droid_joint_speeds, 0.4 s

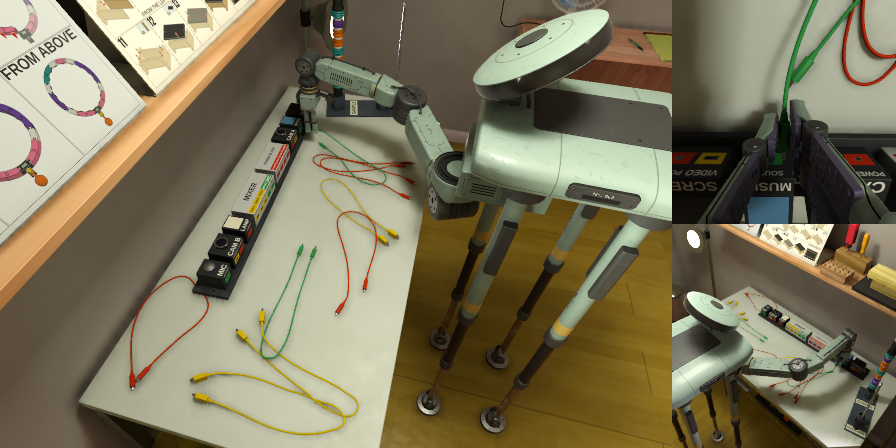R joints 64 100 -86 60 97 -99 -9, 761 -359 70, -1 0 -100, -10 100 1, 10. Torso joints 583. Base. Camera 262 877 984, 21 -64 -73, -95 -31 -1

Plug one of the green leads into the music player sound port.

[-0.04, -0.05, -0.02, -0.11, -0.05, 0.03, -0.08, 1.00, 0.000, 0.000, 0.000, 0.000]
